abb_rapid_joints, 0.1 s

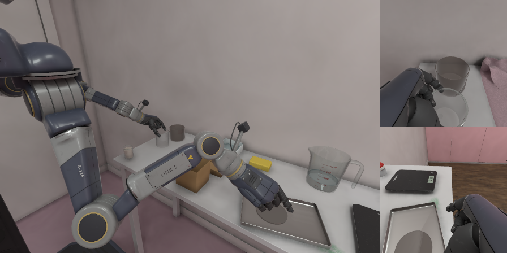R joints 96 35 -51 95 5 -72 78, 364 -666 126, 55 -15 -82, -26 -97 0, 71, tips 15 -12 123, 15 106 124, 6 44 74, -10 40 66, -22 39 59. L joints 17 75 -106 84 23 -51 131, 582 -54 83, 21 -57 -80, -94 -34 0, 45, tips 15 -5 125, 15 -87 126, 6 -44 71, -10 -40 63, -21 -39 57. Torso joints 525. Camera -81 -713 499, 76 53 -38, 57 -82 0
T_ROB_R: MoveAbsJ [95.7,35.1,-50.7,94.7,5.5,-72.0,78.4], vmax, fine, tool0;
T_ROB_R: g_MoveTo 71.3;
T_ROB_R: Set_thumb [14.7,-11.6,123.0];
T_ROB_R: Set_index [14.8,105.7,123.6];
T_ROB_R: Set_middle [6.0,43.7,74.3];
T_ROB_R: Set_ring [-10.3,40.2,65.7];
T_ROB_R: Set_little [-21.7,39.3,59.1];
T_ROB_L: MoveAbsJ [17.5,74.7,-105.9,84.4,23.2,-50.8,130.8], vmax, fine, tool0;
T_ROB_L: g_MoveTo 45.1;
T_ROB_L: Set_thumb [15.0,-5.2,124.6];
T_ROB_L: Set_index [15.0,-86.8,125.5];
T_ROB_L: Set_middle [6.2,-43.8,71.2];
T_ROB_L: Set_ring [-9.9,-40.3,63.3];
T_ROB_L: Set_little [-21.3,-39.1,57.0];
Set_torso [525.4];

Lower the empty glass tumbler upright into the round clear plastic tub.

T_ROB_R: g_MoveTo 71.4;
T_ROB_R: Set_thumb [14.7,-11.8,123.0];
T_ROB_R: Set_index [14.9,105.7,123.7];
T_ROB_R: Set_middle [6.0,43.7,74.4];
T_ROB_R: Set_ring [-10.4,40.4,65.2];
T_ROB_R: Set_little [-21.4,39.3,59.3];
T_ROB_L: MoveAbsJ [17.6,75.4,-105.4,84.9,24.1,-51.2,130.2], vmax, fine, tool0;
T_ROB_L: g_MoveTo 30.4;
T_ROB_L: Set_thumb [17.0,-39.1,119.6];
T_ROB_L: Set_index [17.9,-54.2,119.5];
T_ROB_L: Set_middle [6.2,-43.8,68.9];
T_ROB_L: Set_ring [-9.9,-40.3,60.3];
T_ROB_L: Set_little [-20.3,-40.4,54.8];
